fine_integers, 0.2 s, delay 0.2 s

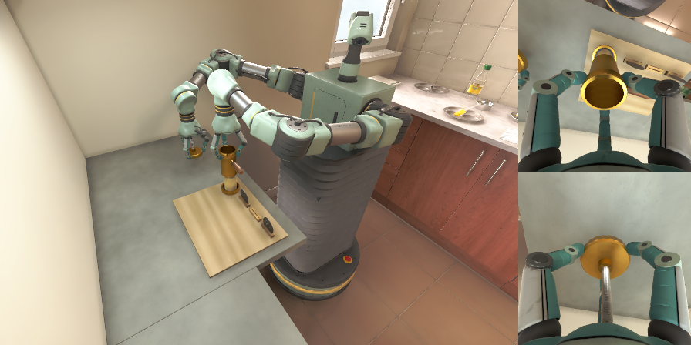R 524 -331 80, -1 1 -100, 98 -22 -1, 68, tips 0 -41 146, 37 22 146, -36 21 146. L 467 -96 188, 0 0 -100, -73 68 0, 58, tips 0 36 146, 32 -18 146, -32 -19 145. Base. Camera 770 580 668, -43 -66 -61, -85 53 2
52433,-33108,7994,-24433,-19625,3,6787,0,-4067,14592,3720,2180,14619,-3620,2134,14605,46688,-9599,18765,12457,-28808,20,5808,0,3639,14560,3245,-1843,14554,-3250,-1853,14545,0,0,0

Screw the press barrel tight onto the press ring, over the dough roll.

52421,-33108,8072,-24439,-19628,14,5318,0,-789,13309,-504,-365,12354,570,-203,12402,46698,-9442,14970,12463,-28815,3,4337,0,459,13224,-737,489,12253,754,735,11944,-2,11,4
